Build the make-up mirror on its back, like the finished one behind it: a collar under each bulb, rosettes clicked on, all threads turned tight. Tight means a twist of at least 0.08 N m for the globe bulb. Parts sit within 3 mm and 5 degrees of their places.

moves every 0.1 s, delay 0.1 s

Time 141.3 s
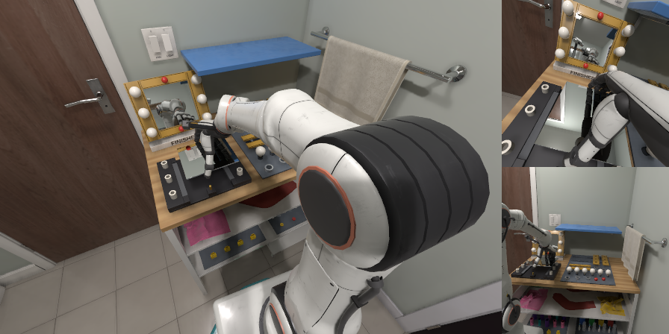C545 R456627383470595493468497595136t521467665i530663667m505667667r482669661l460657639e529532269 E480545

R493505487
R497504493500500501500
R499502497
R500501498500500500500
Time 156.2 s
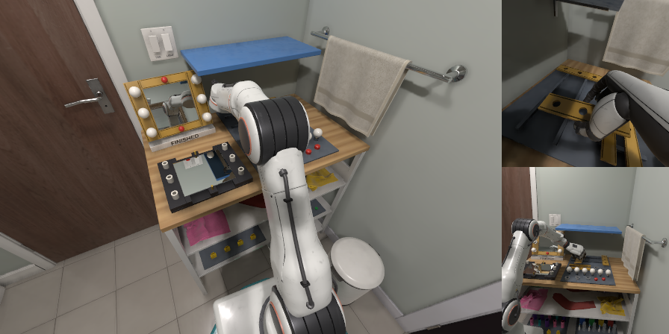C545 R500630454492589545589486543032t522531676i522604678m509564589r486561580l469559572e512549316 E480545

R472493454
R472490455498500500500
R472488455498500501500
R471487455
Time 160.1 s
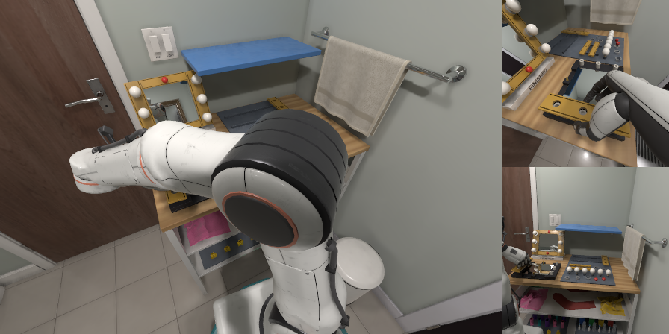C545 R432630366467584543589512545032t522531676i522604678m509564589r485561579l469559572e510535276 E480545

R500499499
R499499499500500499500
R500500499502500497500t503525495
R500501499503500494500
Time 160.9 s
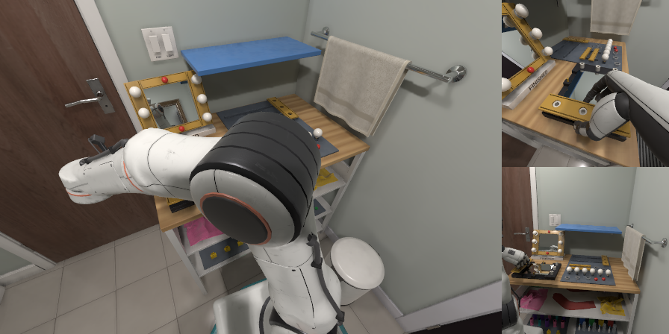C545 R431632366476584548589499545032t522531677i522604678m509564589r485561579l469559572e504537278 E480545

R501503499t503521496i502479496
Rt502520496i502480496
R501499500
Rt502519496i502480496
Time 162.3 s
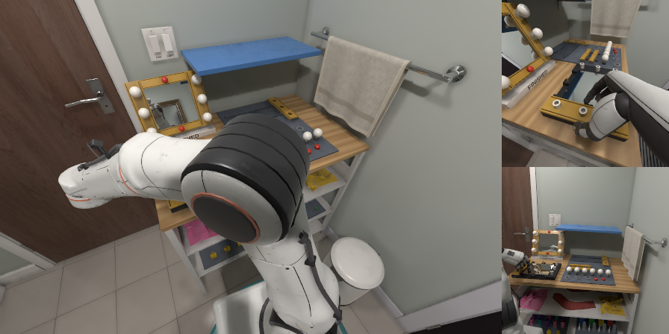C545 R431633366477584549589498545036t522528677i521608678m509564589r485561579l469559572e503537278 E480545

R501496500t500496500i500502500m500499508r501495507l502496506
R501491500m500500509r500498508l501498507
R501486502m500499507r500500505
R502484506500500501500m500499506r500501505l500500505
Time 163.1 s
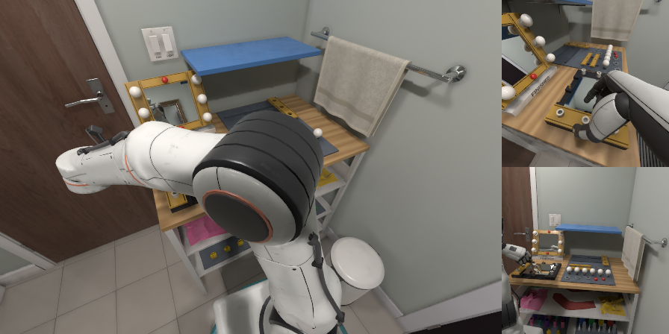C545 R432625370477585548589499545041t522523677i521610678m509562605r486558592l470556583e506536278 E480545

R524493534500500498500l500500501
R530495539499501498500
R533497541500501497500
R534499541500501497500
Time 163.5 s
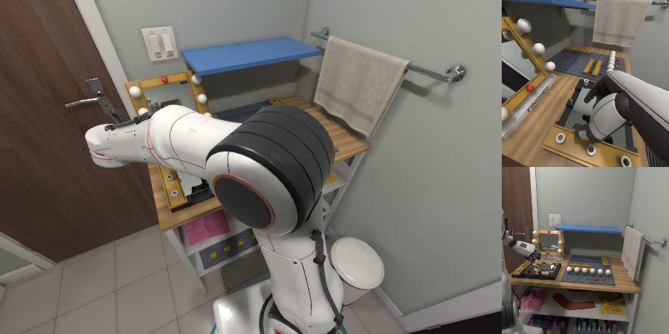C545 R445622388480586546589497545041t522523677i521610678m509562605r486557594l470556585e509536282 E480545

R535501541500501497500
R536502541500501497500
R536504541500501497500
R536505540501501497500
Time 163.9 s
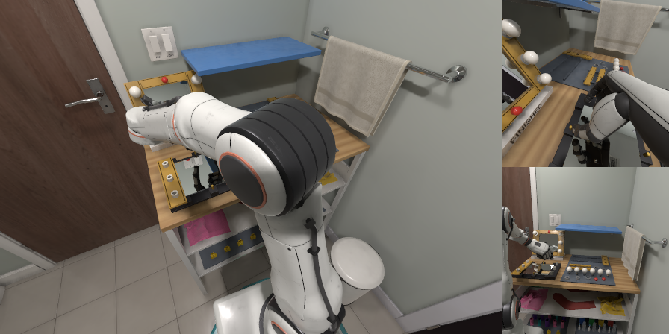C545 R460623406484588545589493544041t522523677i521610678m509562605r486557594l470556585e510537288 E480545

R536506541501501497500
R536507540500501497500
R537507539500501497500
R537507539501500497500
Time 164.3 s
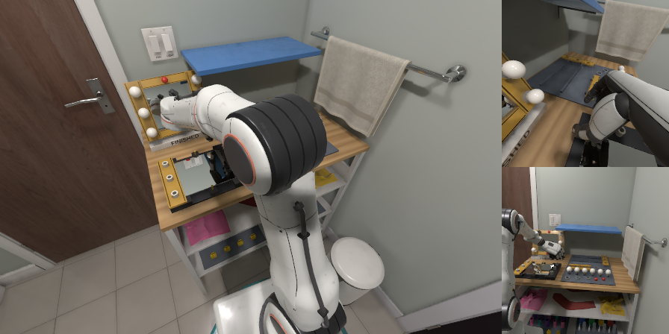C545 R473625422488589544589490544041t522523677i521610678m509562605r486557594l470556585e510539295 E480545

R537507539501500497500
R537506538
R538505539501500498500
R537503538501500498500
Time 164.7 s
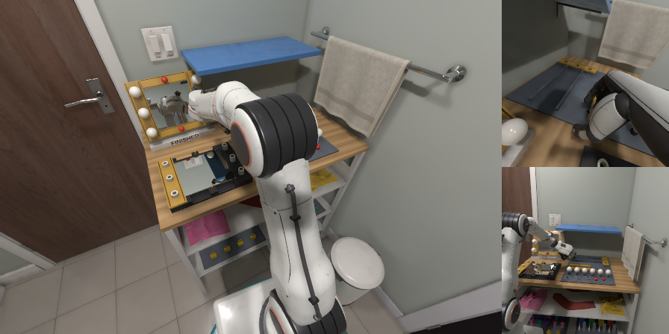C545 R492629441491590543589487544041t522523677i521610678m509562605r486557594l470556585e512544307 E480545

R537501538502500498500
R538500539
R539500538
R539499538502500499500
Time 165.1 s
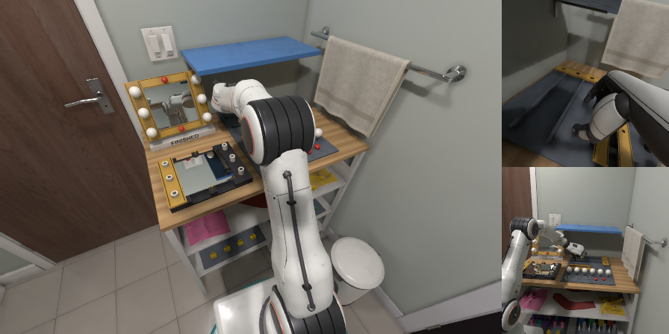C545 R506629456493590544588485545041t522523677i521610678m509562605r486557594l470556585e514548315 E480545

R539499538
R539499537503500499500
R539499537503500500500
R540498537503500501500
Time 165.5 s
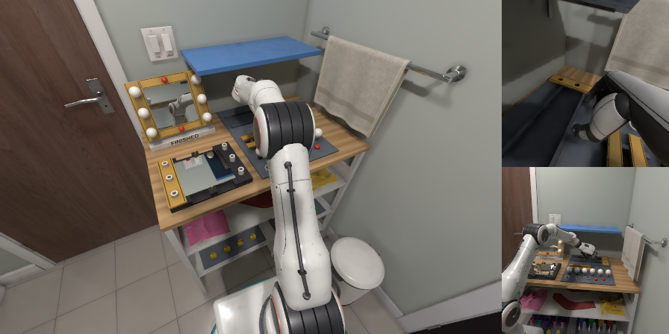C545 R523629473494589545588484545041t522523677i521610678m509562605r486557594l470556585e519556326 E480545

R538499536503500502500
R536499533503501504500
R531500528503501506500
R524500521503500507500
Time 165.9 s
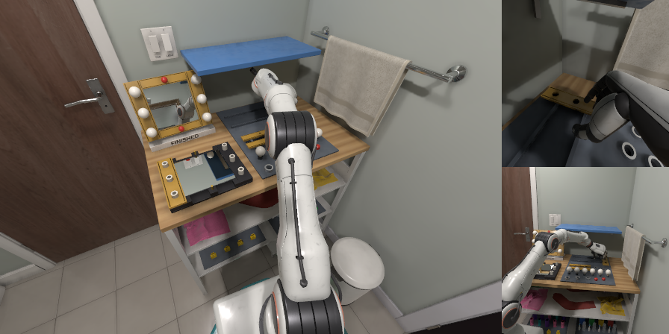C545 R541629490490588547589487544041t522523677i521610678m509562605r486557594l470556585e527571339 E480545

R516501516502500507500
R509502511502501507500
R504502507501501505500
R501500504501500503500
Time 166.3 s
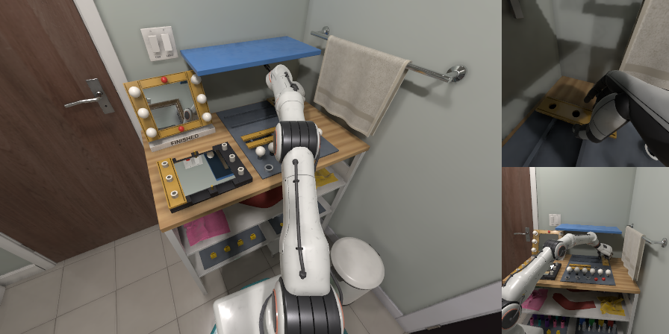C545 R547630497481586548590496544041t522523677i521610678m509562605r486557594l470556585e531579344 E480545

R500500501501500502500
hold
R500499499
hold
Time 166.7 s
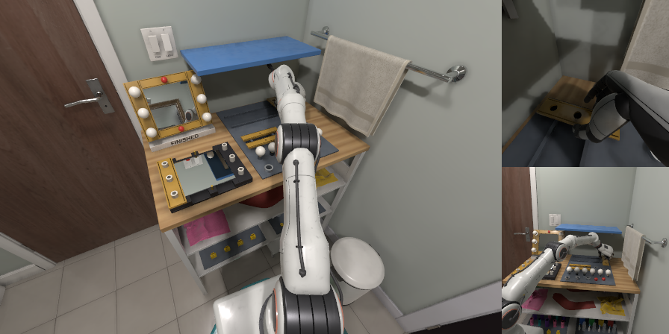C545 R547631497479585549590498544041t522523677i521610678m509562605r486557594l470556585e531579344 E480545

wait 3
R499498498
hold
R499498499
hold
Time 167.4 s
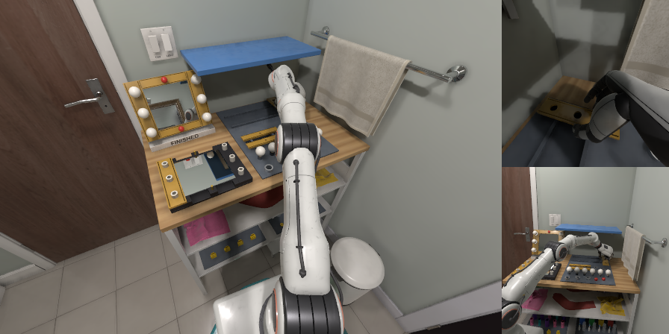C545 R547631497479585549590497544041t522523677i521610678m509562605r486557594l470556585e531579344 E480545

hold
R497505501
R495512504
R496513505
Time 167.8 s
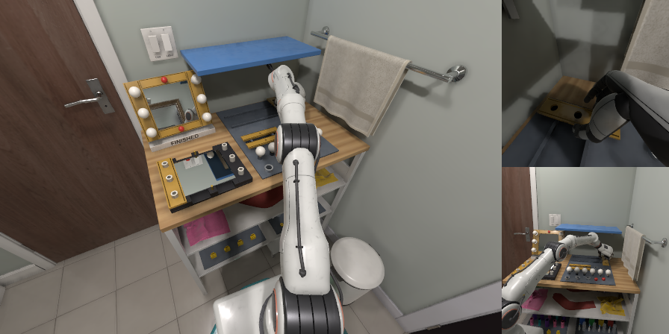C545 R546632498479585549590497544041t522523677i521610678m509562605r486557594l470556585e530581346 E480545

R497509504
R498505503
R498505502
R499502501
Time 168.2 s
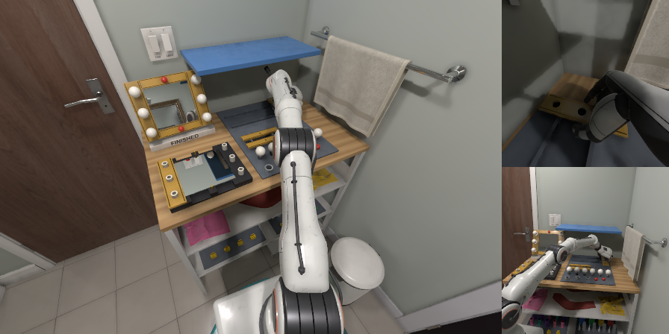C545 R545637500479585549590497544041t522523677i521610678m509562605r486557594l470556585e530585347 E480545

hold
hold
Rt499504500i500497500
Rt499506500i500495500
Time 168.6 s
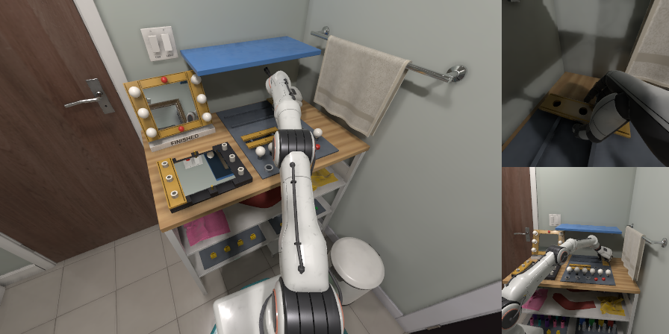C545 R545637501479585549590497544040t522524677i521609678m509562605r486557594l470556585e530586347 E480545

Rt500506500i500495500
Rt500505500i500495500
Rt500501500i500499500
Rt501509499i501491499m500500498r500501498l500500498
Rt502518496i502482496m500499495r500500496l501500496
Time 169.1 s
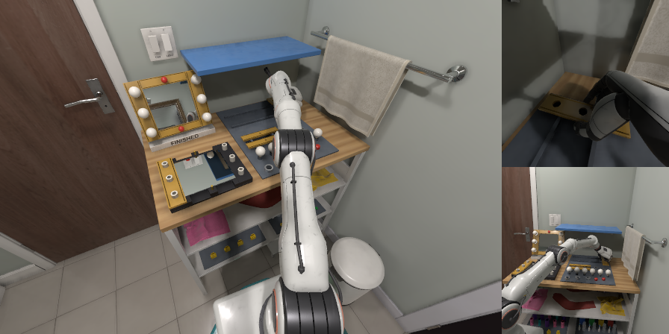C545 R545637501479585549590497544033t521529677i521605678m509562605r486557593l470556584e530586347 E480545

Rt502525494i503475494r500500496l501501496
Ri503477495m500500495r500500496l501501496
R500494498t502525495i503476495m500500495r500500496l501501496
R499490498r500500496
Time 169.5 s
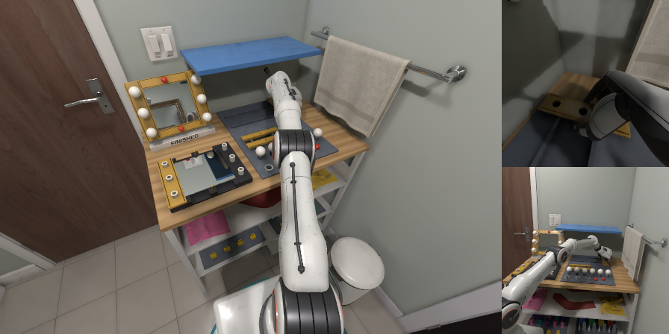C545 R545637500479585549590497544031t521531676i522604678m509561598r486557588l470557579e530585347 E480545

R498490496m500500496r500501496l500501497
R497493494500500499500t502523495i502477495m500500496r500501496l500501497
R496493490500499497500t502521495i502479495m500500496r500501496l500501497
R493492486499499497500t502520496i502480496m500501496r499501496l500501497
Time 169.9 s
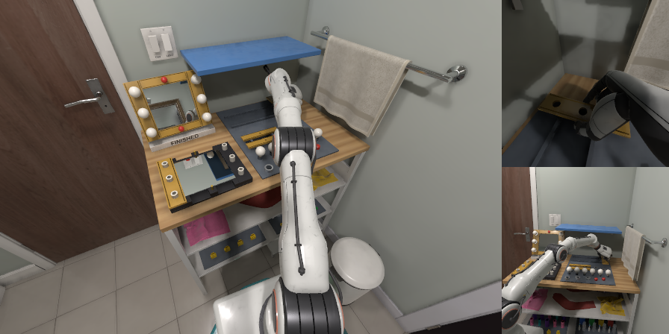C545 R544634498480585548590496544030t521531677i522604678m509561593r486558583l470558575e529580345 E480545

R490493480499500497500i502481496
R488495476498500496500t502519496m500502498r499502498l500501498
R485496471498499496500t501519496
R484496469498499497500m500501499r500502499
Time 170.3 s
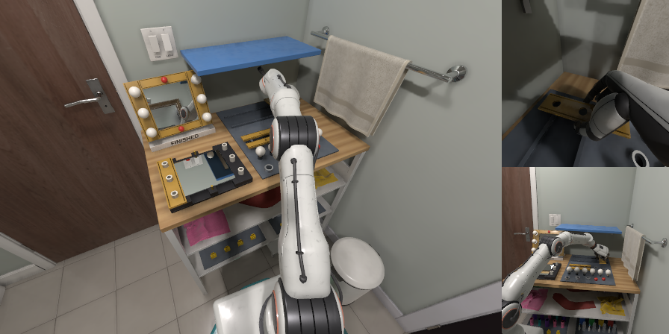C545 R540632490484587547589492545032t522531677i522604678m509563590r486559580l469559572e527571340 E480545

R483497466498500497500
R482497465497500497500
R482497462497499498500
R481496459498499498500
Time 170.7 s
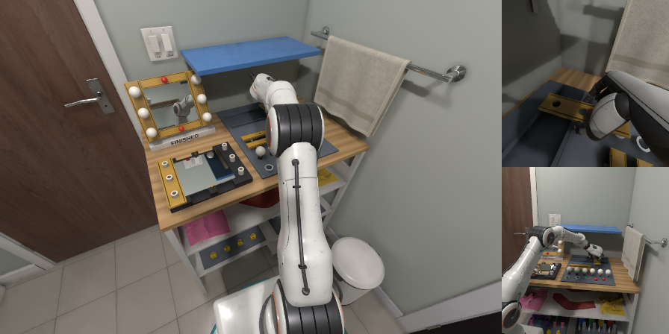C545 R533631476488588545588489545032t521531677i522604678m509564589r486560579l469559572e524558329 E480545

R479495456
R477493454499499500500
R477489453
R475485453
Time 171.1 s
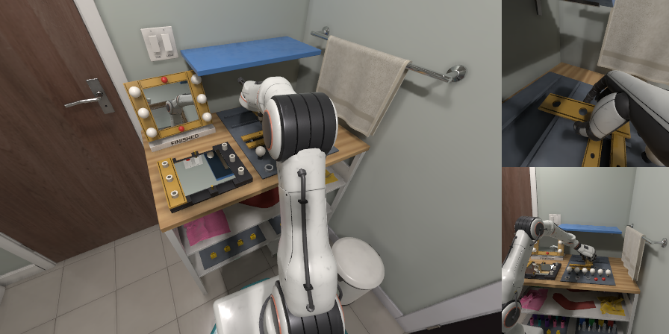C545 R523629456488588545588488547032t521531677i522604678m509564589r486560579l469559572e522546314 E480545

R475484453499500502500
R475485452499500503500
R476488451499500503500
R476490451500500503500
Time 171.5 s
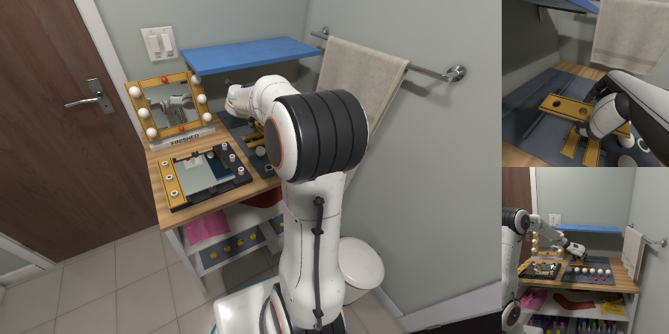C545 R512622436486588546588489546032t521531677i522604678m509564589r486560579l469559572e521537296 E480545

R477492451500500503500
R478494450500500503500
R479497449500499504500
R480500450500499504500
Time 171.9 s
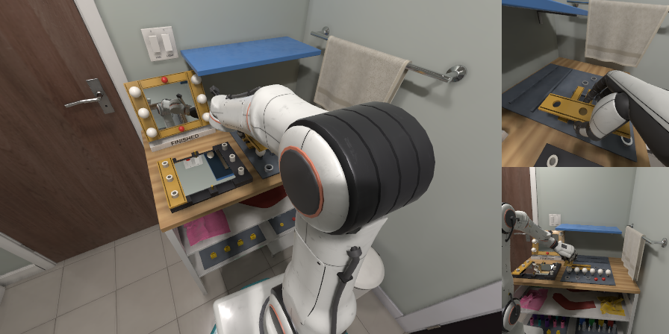C545 R501620411482586548588492546032t521531677i522604678m509564589r486560579l469559572e526532274 E480545

R484504456500500504500
R488507464499500504500
R493510474499500503500
R497511482499500502500
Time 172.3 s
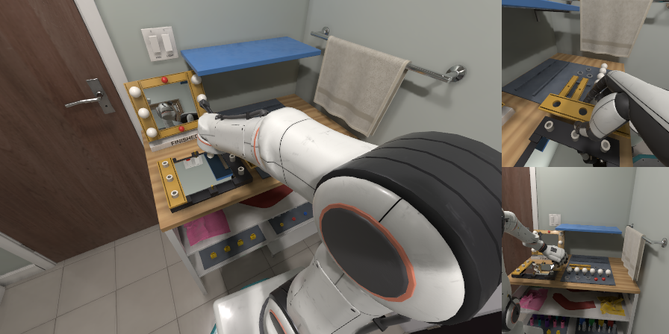C545 R495623395478584550589496546032t521531677i522604678m509564589r486560579l469559572e531532264 E480545

R500511489
R501508494499500501500
R501504497499500501500
hold
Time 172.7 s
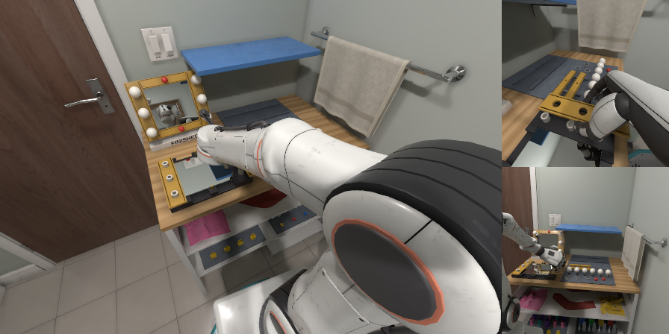C545 R495626392477584549589497546032t521531677i522604678m509564589r486560579l469559572e532532263 E480545

hold
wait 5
R501500500
hold
R501500500
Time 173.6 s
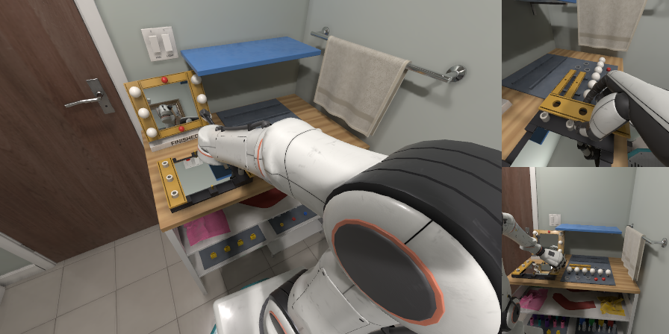C545 R495627392477584549589498546032t521531677i522604678m509564589r486560579l469559572e532532263 E480545

R501500500
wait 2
R494500501499500502500
R487500503498500503500
R484501505498500503500
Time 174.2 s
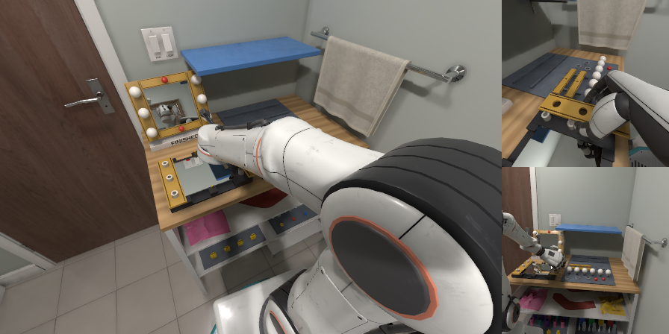C545 R493627392475584548589500546032t521531677i522604678m509564589r486560579l469559572e532532263 E480545

R485502504497500504500
R488502503497500505500
R492501503497500505500
R496501502498500504500
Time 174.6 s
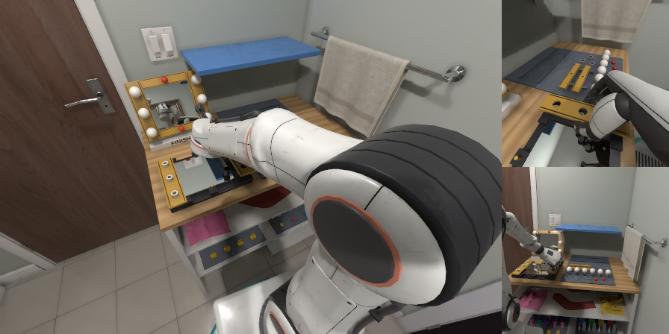C545 R487628394471585544589507545032t521531677i522604678m509564589r486560579l469559572e529532267 E480545

R499501501499500504500
R500503499499500502500
R501504499
R500503499
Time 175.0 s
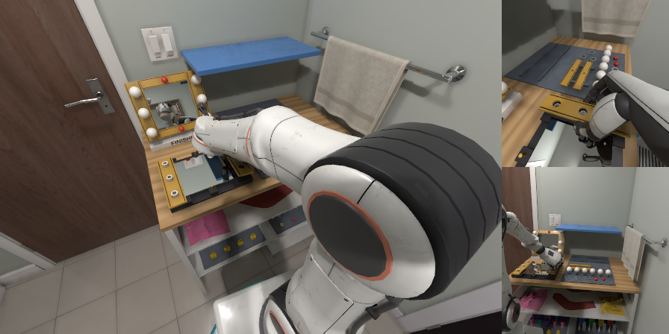C545 R486630394467584543589511545032t521531677i522604678m509564589r486560579l469559572e529532268 E480545

R499501499
hold
R499499499501500499500
R499500499502500496500
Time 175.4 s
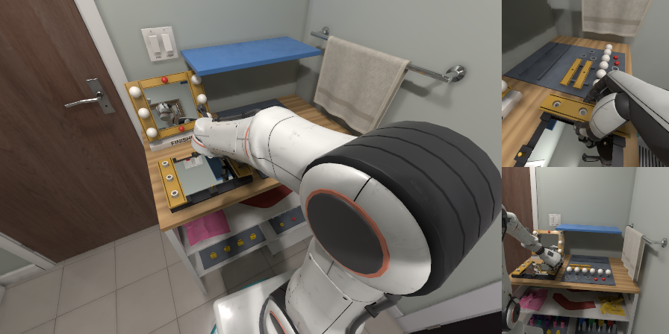C545 R485630394468584543589511545032t521531677i522604678m509564589r486560579l469559572e528532268 E480545

R499502498503500494500
R499503499504500493500
R499503499504499493500
R500504500502500495500
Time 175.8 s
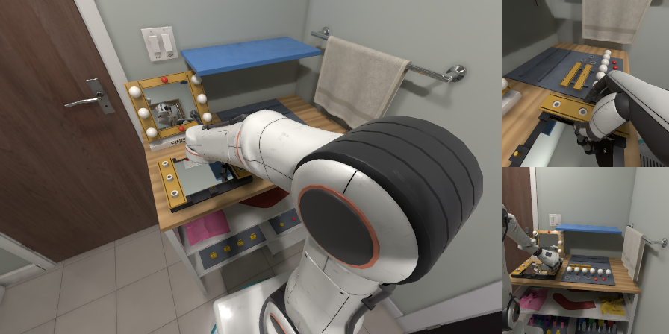C545 R485631394476585547589499546032t521531677i522604678m509564589r486560579l469559572e527532271 E480545

R501505500
hold
hold
hold
hold
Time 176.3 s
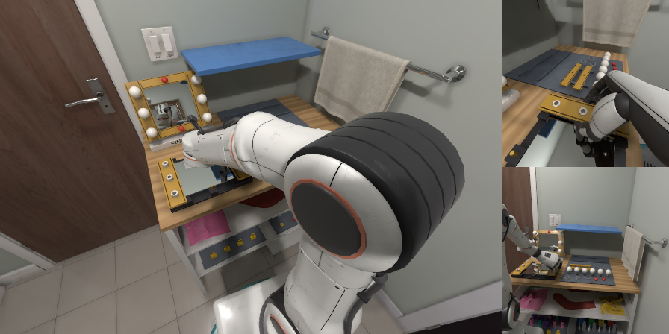C545 R485633394478585548589498545032t521530677i522604678m509564589r486560579l469559572e526532272 E480545

R501501500t501510499i501491499
Rt499500500i500499500
Rt500499500i500501500
Rt500499500i500501500
Rt500498500i500502500
Ri500502500
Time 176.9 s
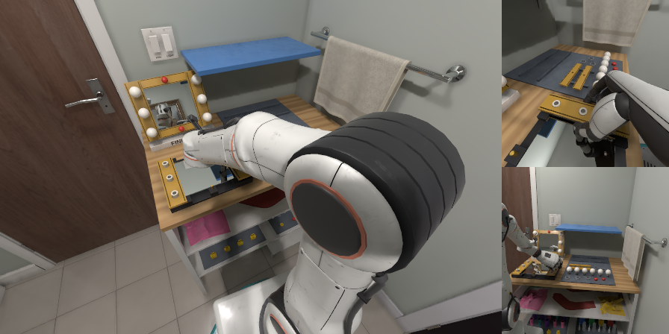C545 R485633394478585548589498545035t522529677i522606678m509564589r486560579l469559572e526532272 E480545

R501500500t499498500
Rt499498500i500499500
R501494499t499492500i500504500m500499504r500499502l500499502
R500484499t499491500m500498509r500496505l501496504
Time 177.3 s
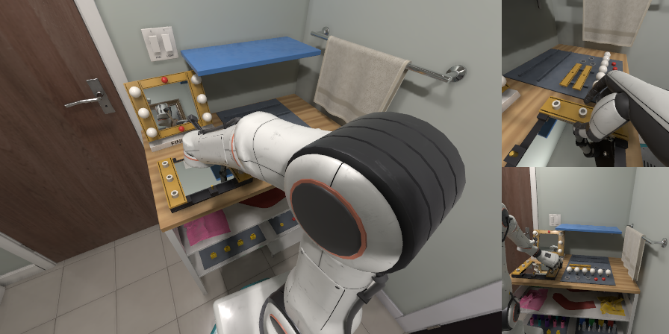C545 R485633394478585548589498545037t522527677i522607678m509564589r486560579l469559572e526532272 E480545

R500476500t500494500m500497511r500498508l501497507
R500477500t500499500i500502500m500500509r500499506l501499505
R501484500t500501500m500501507r500500503l501500503
R501493500r500500503l500501504
